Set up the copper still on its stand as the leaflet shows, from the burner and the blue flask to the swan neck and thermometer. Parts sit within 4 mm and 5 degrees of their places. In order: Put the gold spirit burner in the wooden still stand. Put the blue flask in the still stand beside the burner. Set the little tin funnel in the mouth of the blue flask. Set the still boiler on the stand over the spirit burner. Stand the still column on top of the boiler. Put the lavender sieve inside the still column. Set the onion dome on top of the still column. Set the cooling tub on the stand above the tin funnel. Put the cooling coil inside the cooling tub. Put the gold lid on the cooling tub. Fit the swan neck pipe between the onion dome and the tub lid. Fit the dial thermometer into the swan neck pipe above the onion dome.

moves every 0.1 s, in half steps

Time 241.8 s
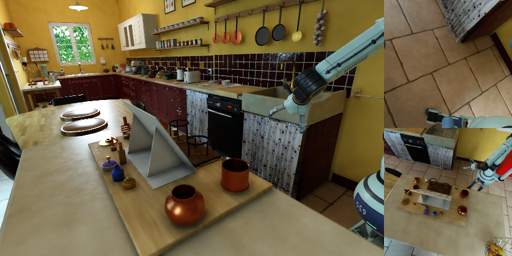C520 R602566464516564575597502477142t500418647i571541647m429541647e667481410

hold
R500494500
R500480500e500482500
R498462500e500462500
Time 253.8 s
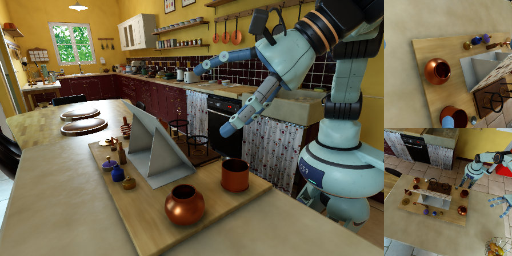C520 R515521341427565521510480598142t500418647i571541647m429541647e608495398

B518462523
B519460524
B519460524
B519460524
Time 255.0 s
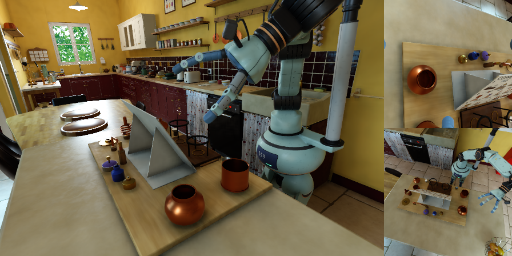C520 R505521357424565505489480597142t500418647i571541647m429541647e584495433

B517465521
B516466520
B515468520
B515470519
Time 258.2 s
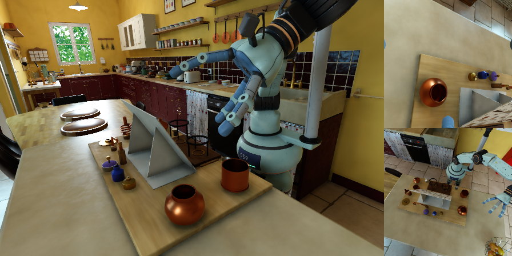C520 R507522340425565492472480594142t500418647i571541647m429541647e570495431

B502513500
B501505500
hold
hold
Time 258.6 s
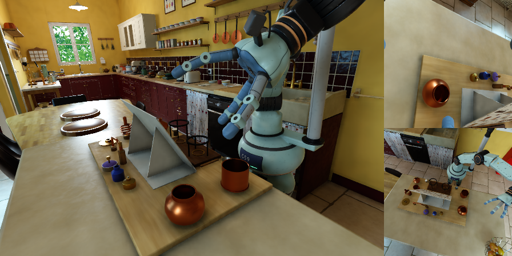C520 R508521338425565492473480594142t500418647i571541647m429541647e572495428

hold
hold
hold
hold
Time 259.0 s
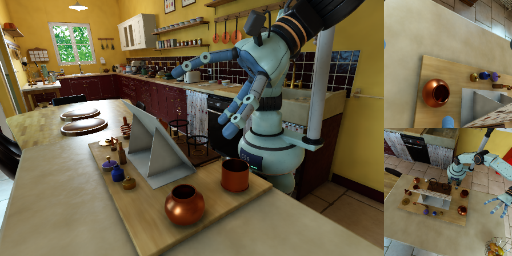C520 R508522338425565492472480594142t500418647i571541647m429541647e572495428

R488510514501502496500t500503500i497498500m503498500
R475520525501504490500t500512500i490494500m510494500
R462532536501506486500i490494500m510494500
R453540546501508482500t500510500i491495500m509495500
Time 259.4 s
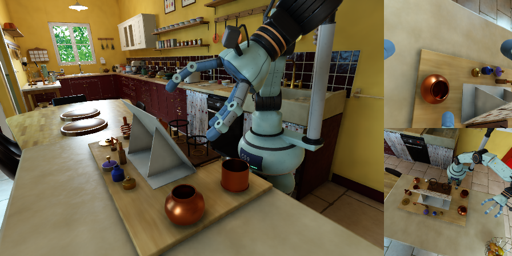C520 R502527344430571495474481595125t500429647i561535647m439535647e569492431

R443552554502510478500t500507500i491495500m509495500
R440554557502510476500t500506500i491495500m509495500
R440558557500510475500t500505500i491495500m509495500
R437558560500512475500t500506500i491495500m509495500
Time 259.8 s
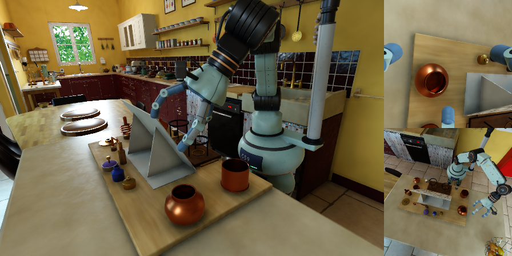C520 R490540357443582500479485597104t500437647i551529647m449529647e560490436

R437558560500512475500t500507500i491495500m509495500
R438558559498510475500t500508500i491495500m509495500
R438556557498510475500t500508500i490494500m510494500
R436556558498512475500t500508500i490494500m510494500
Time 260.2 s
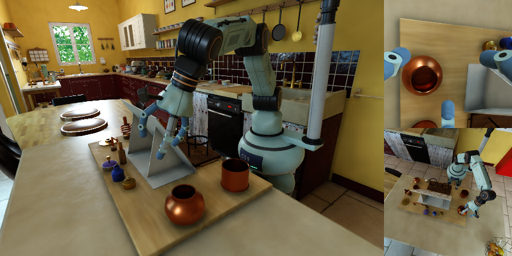C520 R476552370460591503484490598081t500446647i540523647m460523647e550491441

R436558558498512475500t500508500i490494500m510494500
R438560559498510477500t500508500i489494500m511494500
R437560560498510477500t500511500i489494500m511494500
R437558560496510476500t500512499i489493499m511494499
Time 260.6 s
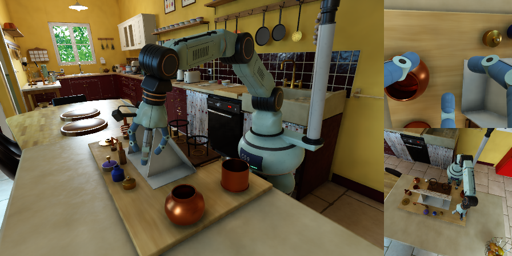C520 R463566383477597504491494599055t500458647i528516647m472516647e538497444

R440558559496510476500t500513499i489493499m511493499
R439560561496512476500t500513500i489493500m511493500
R440560559494512476500t500512500i489494500m510494500
R439562561493510478500t500511500i493497500m509495500
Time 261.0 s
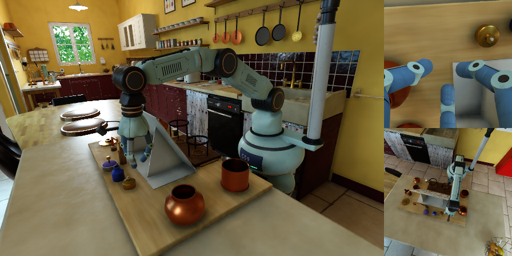C520 R450579396496600501498499600025t500473647i515509647m484509647e524509447

R444560560495506486500t500512500i495497500m505497500
R448556557500502494500t500512500i497498500m504498500
R455548548t500502499i494497498m506497498
R464544538t500508495i485492492m514492492
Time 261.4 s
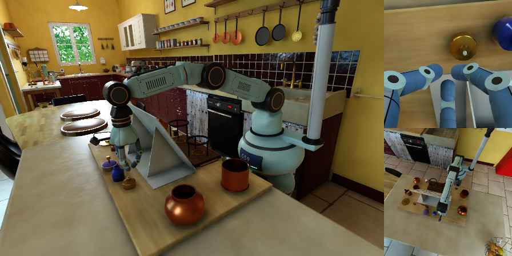C520 R440590407501600500500500600010t500483646i510506646m491505646e514520452

R472536530t500503499i496498498m503498498
R480526522t500510497i492495495m508495495
R491514512t500514494i484492489m516493489
Rt500515492i481490486m519491486
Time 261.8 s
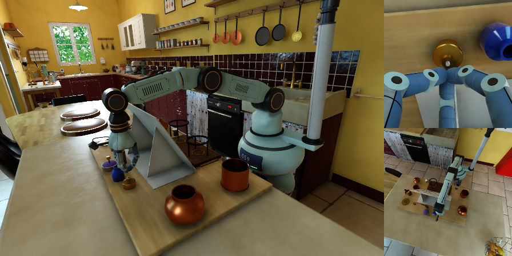C520 R436595411500600500500500600000t500491643i505502643m494502643e511523454

Rt500496503i505504503m495505503
R500500498i507504503m494505503
hold
hold
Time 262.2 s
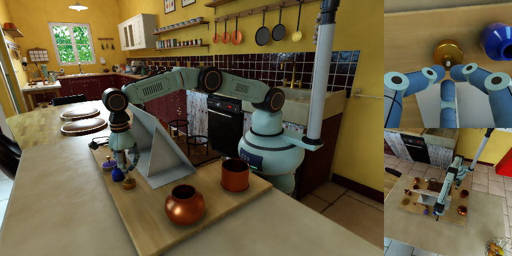C520 R437595411500600500500500600009t500487646i511506646m489506646e512523454

Ri501501501
hold
hold
R500516502
R498532501
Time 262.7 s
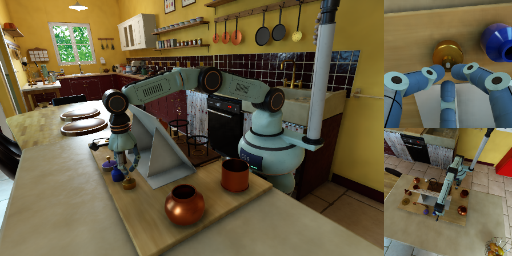C520 R436597411500600500500500600010t500487647i512506647m489506646e511523454

R498536501
R500530502
R502518500
hold
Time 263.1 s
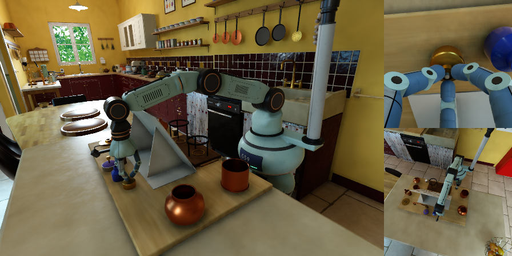C520 R436602411500600500500500600010t500487646i512506647m489506646e511525454

R500500500
Rt500505500i495498500m504498500
hold
Rt500505500i499500499
Rt500501500i500500499m504498500
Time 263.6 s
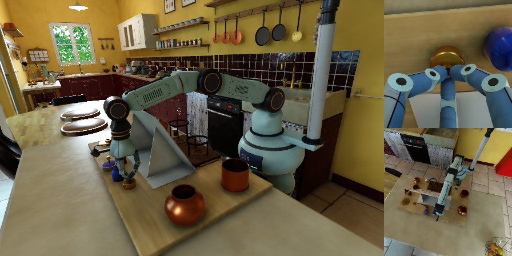C520 R436602411500600500500500600004t500491647i509505646m491505647e511525454

Rt500504498i494496497m505497497
Rt500510494i486492492m513492492
Rt500517490i478488486m519489485
Rt500517490i477487484m521488484
R500502500
R500494500
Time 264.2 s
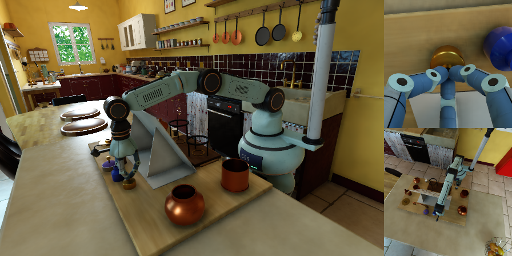C520 R436602411500600500500500600003t500491646i509505647m491505647e511525454

R500482500
R500472500
R500470500
R500470500
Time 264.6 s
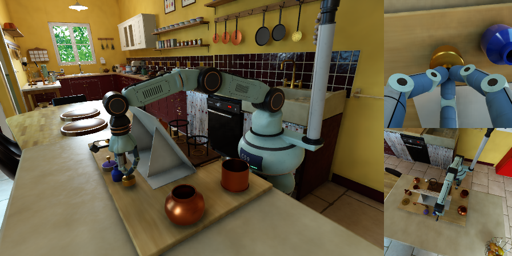C520 R436597411500600500500500600003t500492646i509505647m491505647e511524454

R500474500
R500482500
hold
hold
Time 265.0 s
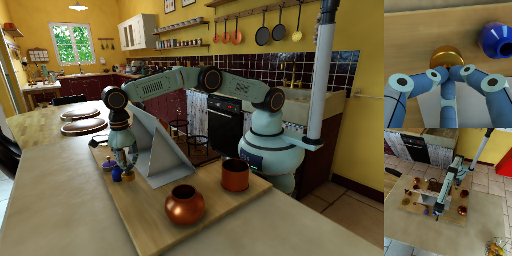C520 R436593411500600500500500600003t500492646i509505647m491505647e512523454

hold
R500482500
R502460500
R503436503
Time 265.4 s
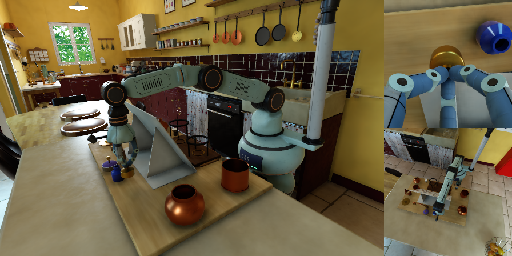C520 R437588412500600500500500600003t500492646i509505647m491505647e512522454

R506422508
R511412513
R516402518
R521400524
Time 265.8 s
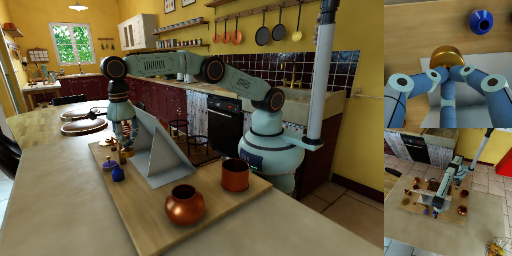C520 R439568415500600500500500600003t500492646i509505647m491505647e514515456

R524402527500502500500
R529402532
R530406535500502498500
R534410537502504499500
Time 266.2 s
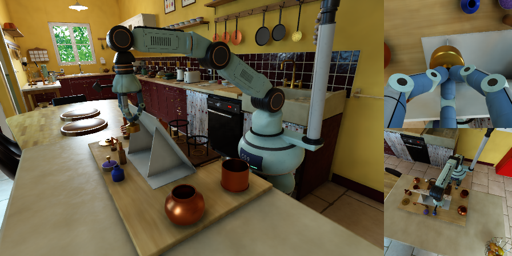C520 R445548421500600500502500600003t500492646i509505647m491505647e520502461

R535410540
R539410543500504500500
R540414545
R542418546502502499500
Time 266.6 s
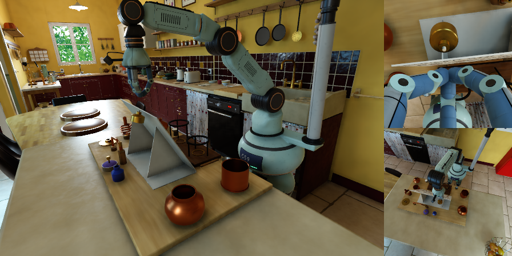C520 R453528431500600500504500600000t500494645i506503646m495503645e528490467

R542422546502502499500m518490487
R544422548500504498500
R545422552t500502502i498499501m501499502
R548424553502502499500
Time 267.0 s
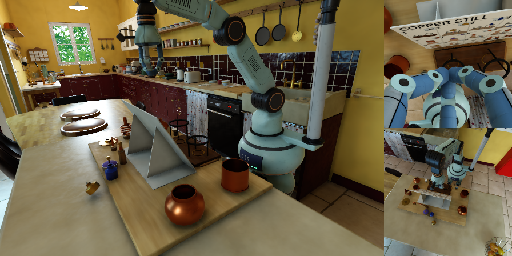C520 R463511442500600501506499600000t500493647i507504647m493504647e536480474

R548426553502504499500t500502501m502498501
R552432556t500508496i490494494m509495495
R554442557t500505497i493495496m506496497
R534468537502502500500
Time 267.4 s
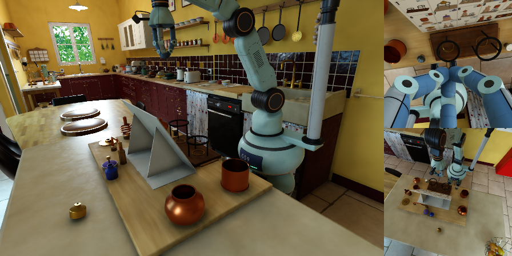C520 R474497454500600501508499600000t500494648i506504648m494504648e546472480

R512492511t500505497i493495496
Rt500506497m506496496
hold
hold
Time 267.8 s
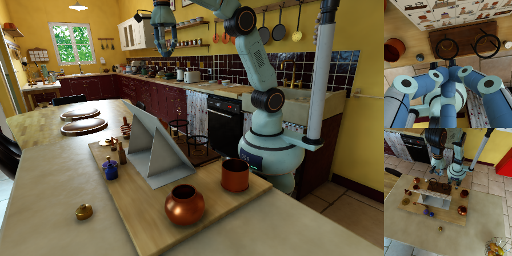C520 R474497454500600502509498600000t500493647i506504648m494504647e548472481

R490500489497504503500t500505497i493496496
R475502475496508507500t500499499i498499498m501500499
R462510464493510511500t500482501i514508501m486509501
R456518454492512515500t500466501i523513500m473516500
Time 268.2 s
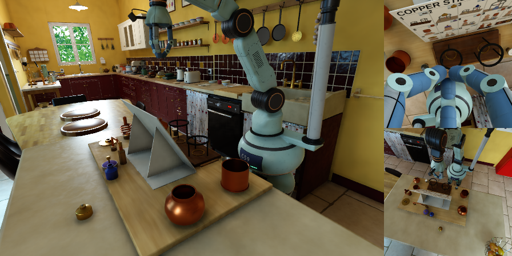C520 R468499448494600498515502599013t500484648i511507648m488507647e545473479

R449524448490516516500t500472500i528516500m474515500
R444528443489518518500t500480498i521512499m479511499
R443532440491518520500
R441534438490518522500i506503499
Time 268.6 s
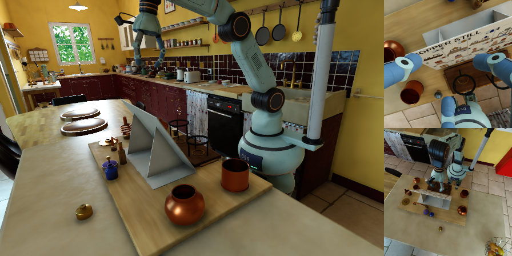C520 R456505435481598494527512596067t500458647i536521647m464521647e541477475

R443536438490518522500
R441536440492518523500
R443536440493516521500
R447534447493516519500
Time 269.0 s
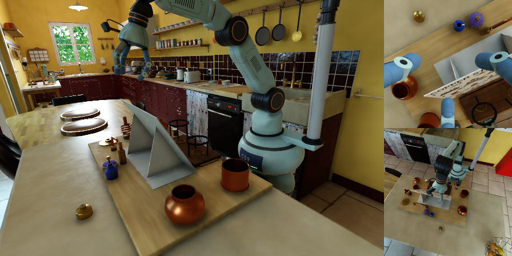C520 R443513422465593492536522591070t500457646i537521647m463521647e538481469

R455530456496514517500
R464524462496512516500
R472516470497508512500
R478512480498506510500
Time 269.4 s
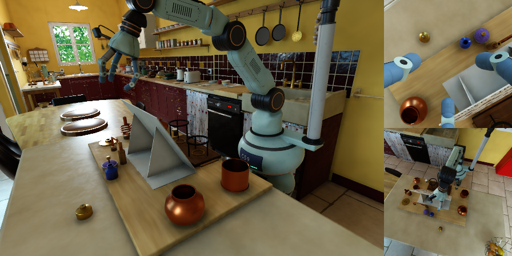C520 R436517415456589493541528587070t500457646i537521647m463521647e535485464

R486508488499504506500
hold
hold
hold
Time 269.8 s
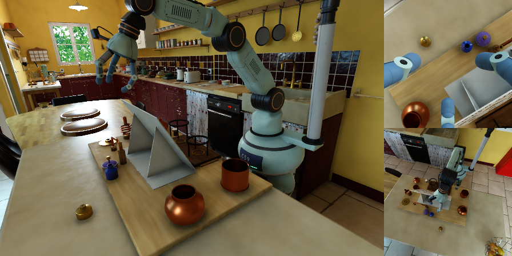C520 R435518414454589493542529586070t500457646i537521647m463521647e534486463

R499502498504494501500t500499500i501501500m499501500
R497506495508490502500
R496512493514486503500
R496516491517480504500
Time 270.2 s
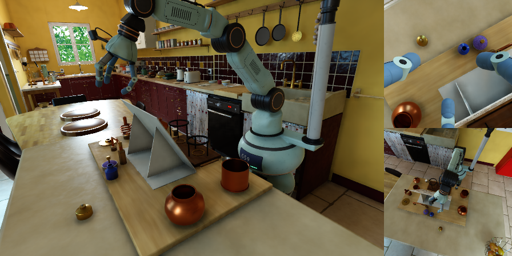C520 R434520413453588496534523591071t500457646i538522647m462522647e534487462

R497518489519476505500
R495520488521474505500
R495522488524472504500
R494524490526472504500
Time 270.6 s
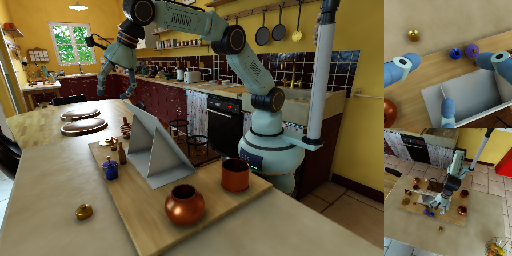C520 R433524411450587501514507599072t500457646i538522647m462522647e533489460

R494522490524472504500
R497522489524472504500
R497522489524472504500
R496522491524472502500
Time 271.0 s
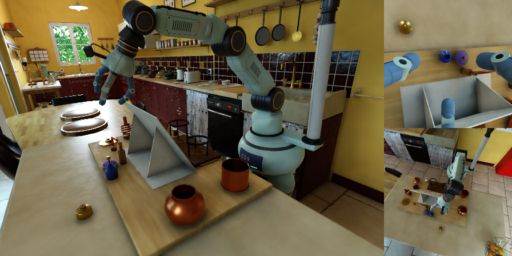C520 R432529408447585505492489599072t500457646i538522647m462522647e533491457

R494522490524472502500
R495522488524472502500
R497522489524472502500
R496522491524474502500
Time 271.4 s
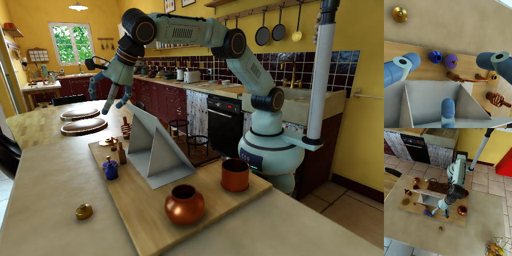C520 R431534406445583510472471591072t500457646i538522647m462522647e533493455

R496522493524474502500
R496522491524472502500
R497522489525472500500
R496522491527474501500
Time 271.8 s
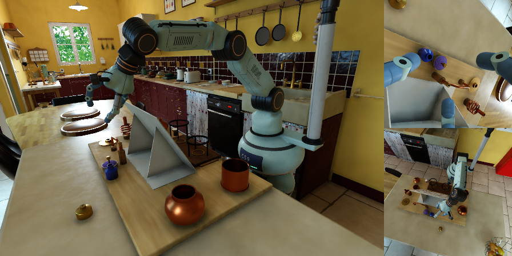C520 R430539404442580514455455577072t500457646i538522647m462522647e533494452

R494522490527474501500
R494522490525472500500
R496520491525474500500
R496520491525474498500
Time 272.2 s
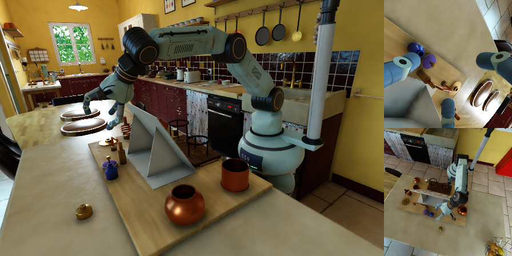C520 R429543402439577517442441556072t500457646i538522647m462522647e532497450

R496522491527472499500
R496522493527472499500
R496522491525474498500
R496520491525474498500
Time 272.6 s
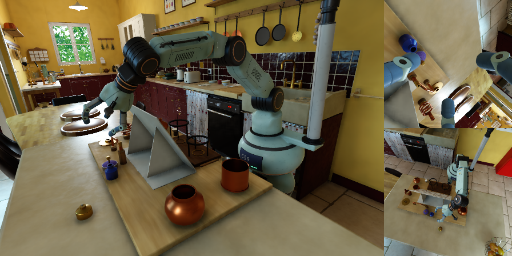C520 R428548401436574519432434530072t500457646i538522647m462522647e532499448

R496522491525474498500
R496520491525474498500
R494520490527474499500
R494522490527474499500
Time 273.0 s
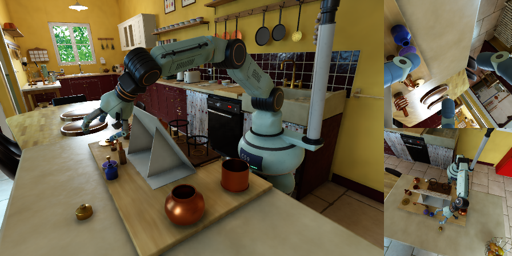C520 R426552399433571521427431503072t500457646i538522647m462522647e532501446

R496522491527474499500
R496520493527474499500
R496520493528474497500
R496522491526476496500
